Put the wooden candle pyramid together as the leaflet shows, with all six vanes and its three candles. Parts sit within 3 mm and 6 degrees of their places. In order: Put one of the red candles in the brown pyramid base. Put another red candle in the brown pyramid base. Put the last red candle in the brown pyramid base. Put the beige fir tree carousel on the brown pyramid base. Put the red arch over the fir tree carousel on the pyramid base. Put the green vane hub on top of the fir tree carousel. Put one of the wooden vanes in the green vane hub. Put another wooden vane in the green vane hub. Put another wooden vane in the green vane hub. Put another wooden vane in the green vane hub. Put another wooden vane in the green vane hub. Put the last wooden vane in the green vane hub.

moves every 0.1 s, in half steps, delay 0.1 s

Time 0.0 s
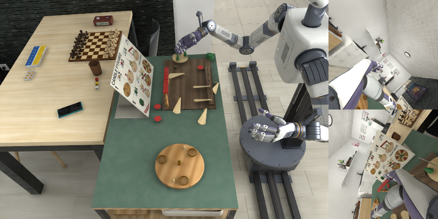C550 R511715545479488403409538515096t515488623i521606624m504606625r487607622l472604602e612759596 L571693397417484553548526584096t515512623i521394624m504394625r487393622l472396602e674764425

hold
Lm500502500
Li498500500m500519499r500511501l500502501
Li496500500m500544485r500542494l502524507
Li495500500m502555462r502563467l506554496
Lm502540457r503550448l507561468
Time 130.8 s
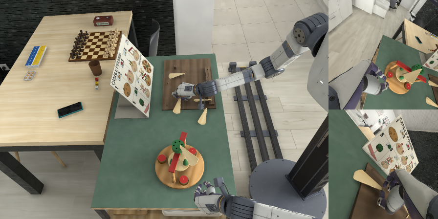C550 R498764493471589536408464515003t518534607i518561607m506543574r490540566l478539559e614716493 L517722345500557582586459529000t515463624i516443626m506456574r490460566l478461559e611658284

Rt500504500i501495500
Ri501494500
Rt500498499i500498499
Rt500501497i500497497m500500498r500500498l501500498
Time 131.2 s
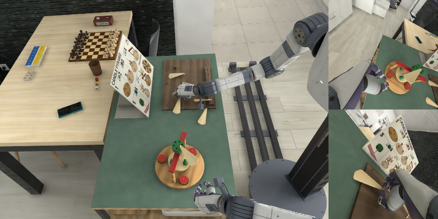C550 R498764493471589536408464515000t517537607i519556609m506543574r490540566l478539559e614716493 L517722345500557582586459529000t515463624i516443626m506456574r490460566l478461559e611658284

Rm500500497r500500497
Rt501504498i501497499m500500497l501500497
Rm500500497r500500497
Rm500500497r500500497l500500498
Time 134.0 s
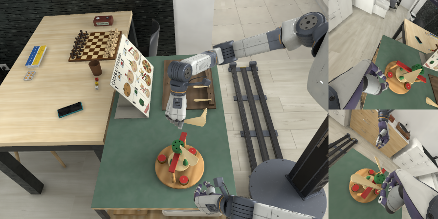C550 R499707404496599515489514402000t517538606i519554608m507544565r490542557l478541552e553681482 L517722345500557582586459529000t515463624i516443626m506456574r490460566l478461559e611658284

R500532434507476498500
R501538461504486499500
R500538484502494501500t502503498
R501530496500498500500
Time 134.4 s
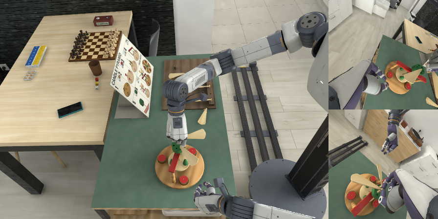C550 R499714391495598519505520402000t517538606i519554608m507544565r490542557l478541552e548680465 L517722345500557582586459529000t515463624i516443626m506456574r490460566l478461559e611658284

hold
hold
hold
hold
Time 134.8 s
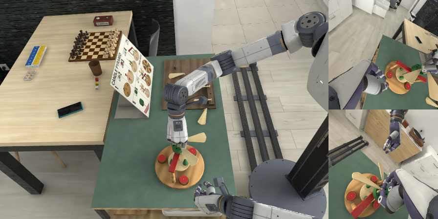C550 R499717391495598519505519402000t518537606i519554608m507544565r490542557l478541552e549682464 L517722345500557582586459529000t515463624i516443626m506456574r490460566l478461559e611658284

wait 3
R498498499490500497500
R496498501483500495500
R498500501481500495500
R498500499478500496500
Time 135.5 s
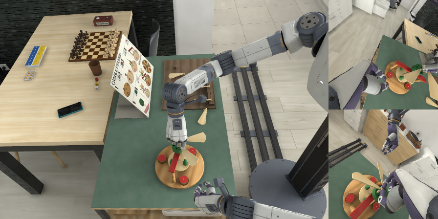C550 R498717390497599513506513401000t518537606i519554608m507544565r490542557l478541552e550683466 L517722345500557582586459529000t515463624i516443626m506456574r490460566l478461559e611658284

R498500499478500496500
R498500499481500495500
R498500501488500497500
hold
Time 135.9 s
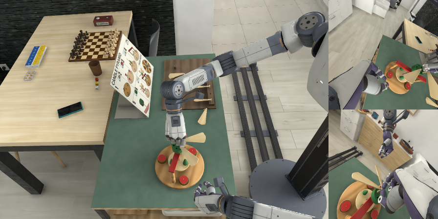C550 R498717390501600498506497400000t518537606i519554608m507544565r490542557l478541552e552686468 L517722345500557582586459529000t515463624i516443626m506456574r490460566l478461559e611658284

hold
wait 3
R501502498
hold
hold
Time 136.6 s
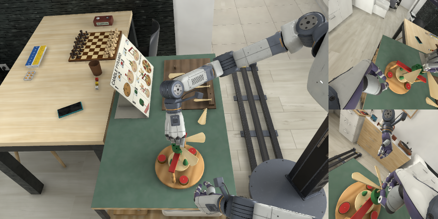C550 R498717390501600496506496400000t518537606i519554608m507544565r490542557l478541552e552686468 L517722345500557582586459529000t515463624i516443626m506456574r490460566l478461559e611658284

hold
R500502500
R500506500
hold
hold
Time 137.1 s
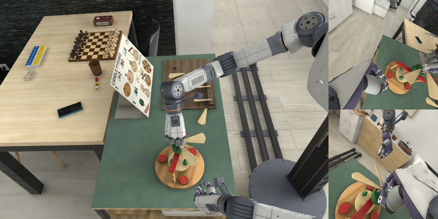C550 R498718390501600496506496400000t518537606i519554608m507544565r490542557l478541552e552686468 L517722345500557582586459529000t515463624i516443626m506456574r490460566l478461559e611658284

hold
R500502500
R500504500
hold
hold
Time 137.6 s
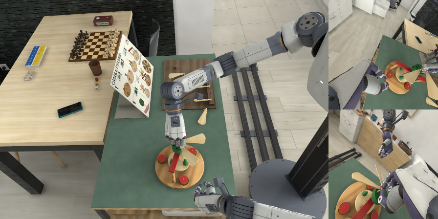C550 R498718390501600496506496400000t518537606i519554608m507544565r490542557l478541552e552687468 L517722345500557582586459529000t515463624i516443626m506456574r490460566l478461559e611658284

hold
R500506500t500503499
R500510500
R500508500
hold
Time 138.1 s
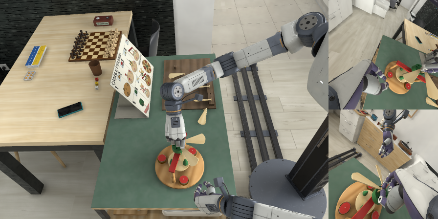C550 R498719390501600496506496400000t518537606i519554608m507544565r490542557l478541552e553687468 L517722345500557582586459529000t515463624i516443626m506456574r490460566l478461559e611658284

hold
hold
Rt500501500i500498499
R500498500t501500500i500499500
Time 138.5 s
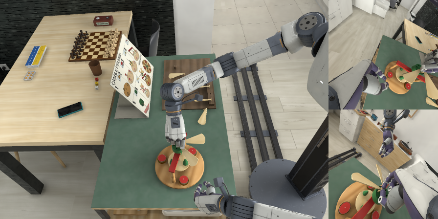C550 R498720390501600496506496400000t518537606i519554608m507544565r490542557l478541552e553687468 L517722345500557582586459529000t515463624i516443626m506456574r490460566l478461559e611658284

Rt500498500i500502500
R499496502t500495501i500505500
R501490502512498503500t500496500
R501486502523496506500t500498500i500505500m500500502r500499502l500499501
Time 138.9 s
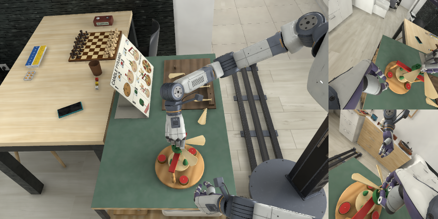C550 R498719390501600496506496400000t518535606i519556608m507544565r490542557l478541552e553687468 L517722345500557582586459529000t515463624i516443626m506456574r490460566l478461559e611658284

R505488505527494508500i499503500m500499505r500499504l501498503
R505494512525494507500m500500506
R503500513519496505500m500500506l501498503
R501504513513498506500r500500502l500499503
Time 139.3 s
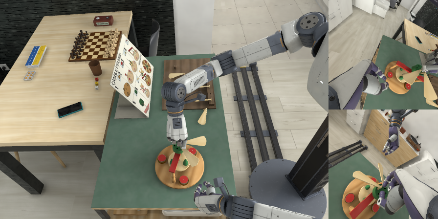C550 R499717392495599513509514401004t518533606i518561608m507543569r490541561l479539555e550683466 L517722345500557582586459529000t515463624i516443626m506456574r490460566l478461559e611658284

R502512509r500500502l500500502
R501514502m500500502r500500502l500500502
R500510500r500500502
Rr500500502l500500501
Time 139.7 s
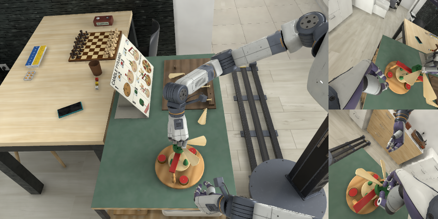C550 R499719394493598519510520402004t518533606i518561608m507544573r490541563l479539558e550683467 L517722345500557582586459529000t515463624i516443626m506456574r490460566l478461559e611658284

Rr500500502l500501501
hold
R500498500
R500478500
R501454504500502500500
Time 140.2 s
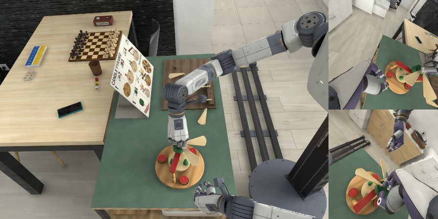C550 R499719394493598519510520402004t518533606i518561608m507543574r490541566l478539559e550683467 L517722345500557582586459529000t515463624i516443626m506456574r490460566l478461559e611658284

R512448516498510501500
R525454530494520500500
R543468556491534502500
R559482577488542505500
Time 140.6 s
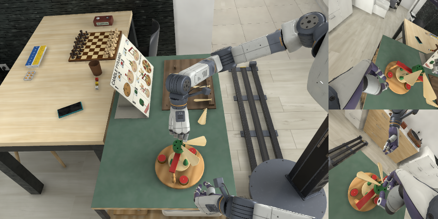C550 R501709397494598517502517402004t518533606i518561608m507544574r490541566l478539559e550681472 L517722345500557582586459529000t515463624i516443626m506456574r490460566l478461559e611658284

R565498587486548506500
R565510587485554508500
R561520579487554509500
R556526576489554509500
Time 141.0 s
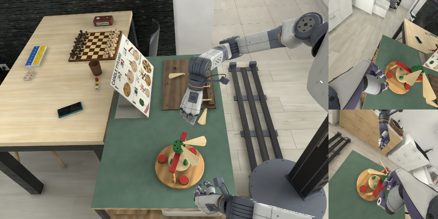C550 R514708415493599510466507406004t518533606i518561608m507544574r490541566l478539559e565685498 L517722346500557582587459529000t515463624i516443626m506456574r490460566l478461559e611658284

R550530572491552510500
R548534572490554512500
R545538569492554514500
R541544568494552515500e587494545
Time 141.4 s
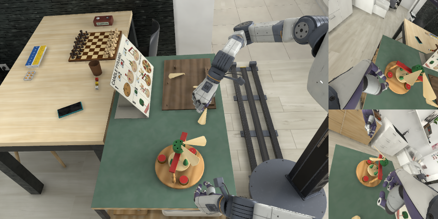C550 R526714431488599505431495427004t518533606i518561608m507544574r490541566l478539559e584681519 L517722345500557582586459529000t515463624i516443626m506456574r490460566l478461559e611658284

R538550565496552513500e589518525
R534554564498554514500
R530560564500554515500
R525566565502554515500
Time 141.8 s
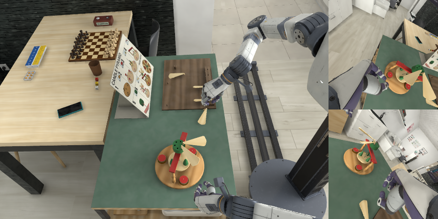C550 R534724445479597508410484460004t518533606i518561608m507544574r490541566l478539559e604683526 L517722345499557582587459529000t515463624i516443626m506456574r490460566l478461559e611658284

R519578566504556516500
R513586564504556516500
R504596559506554514500e571570433
R497604553509552513500e548568426
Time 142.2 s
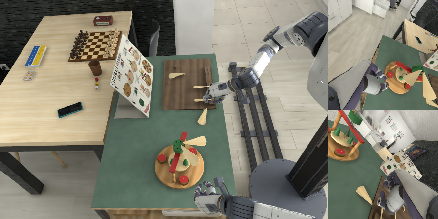C550 R537739460472594518404472498004t518533606i518561608m507544574r490541566l478539559e625697518 L517722345499557582587459529000t515463624i516443626m506456574r490460566l478461559e611658284

R491592539507542510500
R489572526504530507500
R492540512503516503500
R499514504
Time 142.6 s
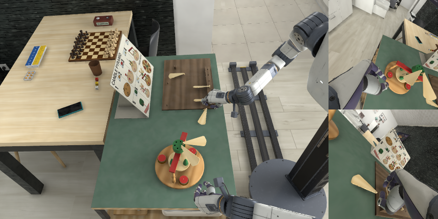C550 R536758470472591531410464526004t518533606i518561608m507544574r490541566l478539559e632709505 L517722345500557582586459529000t515463624i516443626m506456574r490460566l478461559e611658284

R500502500
hold
hold
hold
R494518507498498499500
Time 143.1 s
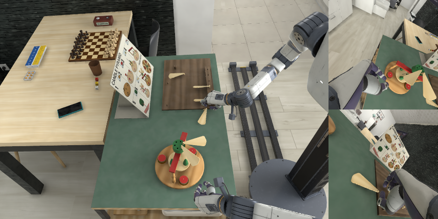C550 R535760470473591532411464527004t518533606i518561608m507544574r490541566l478539559e632710503 L517722345500557582586459529000t515463624i516443626m506456574r490460566l478461559e611658284

R489532511
R486532513499498502500
R489526509
R496516505
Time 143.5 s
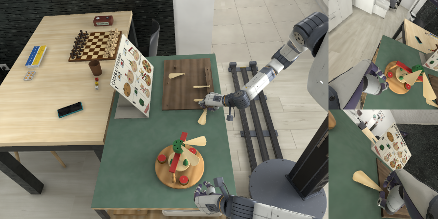C550 R533765472472591532411463527004t518533606i518561608m507544574r490541566l478539559e631710503 L517722345500557582586459529000t515463624i516443626m506456574r490460566l478461559e611658284

hold
hold
hold
R498498499
hold
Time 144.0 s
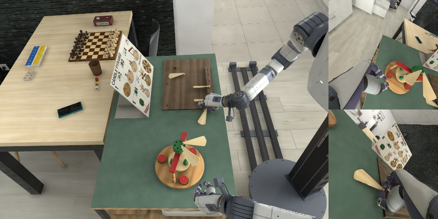C550 R533767473472591531411463526004t518533606i518561608m507544574r490541566l478539559e631711503 L517722345500557582586459529000t515463624i516443626m506456574r490460566l478461559e611658284

hold
hold
Rt500505500i501495500
hold
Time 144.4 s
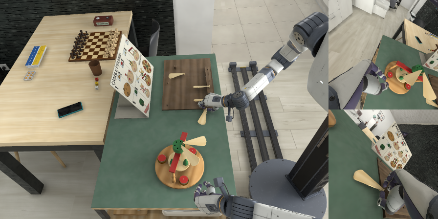C550 R533766473472591531411463526004t518533606i518561608m507544574r490541566l478539559e631711503 L517722345500557582586459529000t515463624i516443626m506456574r490460566l478461559e611658284

Ri501494500
Rt500498500i500499499
Rt500499499i500498498m500500499
Rt500502497i500497497m500500497r500500497l501500497
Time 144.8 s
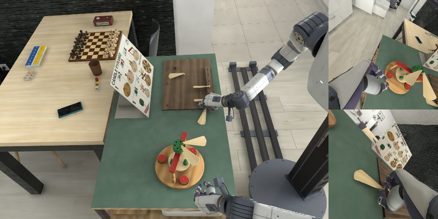C550 R533766473472591531411463526000t518536607i519557609m507544574r490541566l478539559e631711503 L517722345500557582586459529000t515463624i516443626m506456574r490460566l478461559e611658284

Rt500503498
Rt500503499i500497500m500500497r500500497
Rm500500497r500500497l500500498
Rm500500497l500500498
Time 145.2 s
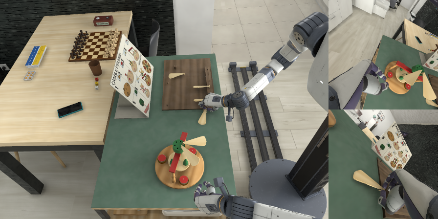C550 R533766473472591531411463526000t518536605i519555607m507544571r490541562l479539556e631711503 L517722345500557582586459529000t515463624i516443626m506456574r490460566l478461559e611658284

Rt501504499i501497499m500500497r500500497l500501498
R501488498498500499500m500500497r500500497l500501498e495494509
R499464498i501496498m500500497r500501498
R496432493499500498500t500503499r500501498l500501498
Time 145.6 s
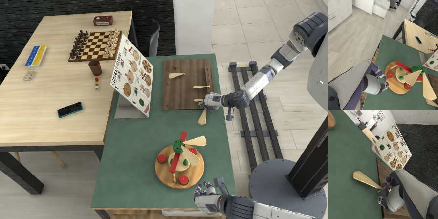C550 R533764472472591531411464527000t518538606i519555608m507544567r490541559l479540554e631710503 L517722345500557582586459529000t515463624i516443626m506456574r490460566l478461559e611658284

R492406485495502495500i500496498m500501498e479492515
R487390473494502492500r500501499e465498507
R481386464494502492500e449510490
R476392454494504492500e433522471
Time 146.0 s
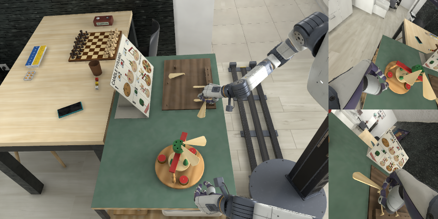C550 R531743468476593528410468529000t518538606i519554608m507545564r490542557l478541552e627709506 L517722345500557582587459529000t515463624i516443626m506456574r490460566l478461559e611658284

R472398444492504492500e416528451
R470404436493502490500e402528433
R466408428493502490500e390522417
R463414423490504491500e385512407
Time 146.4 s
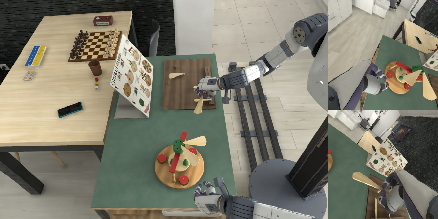C550 R525721455483596523409476532000t518538606i519554608m507545564r490542557l478541552e609714496 L517722345500557582586459529000t515463624i516443626m506456574r490460566l478461559e611658284

R461418418490504491500
R462430421492504492500e415504366
R467442426492504492500e456512332
R471452432492502492500e479504330
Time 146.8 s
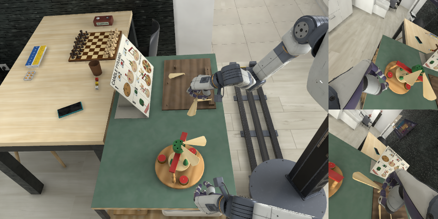C550 R517705438490598516408484536000t518538606i519554608m507545564r490542557l478541552e587716472 L517722345500557582586459529000t515463624i516443626m506456574r490460566l478461559e611658284

R467454424494502492500e475482344
R458454411491504493500e466462355
R453460400491504493500e463450380
R451472395492502492500e461444408
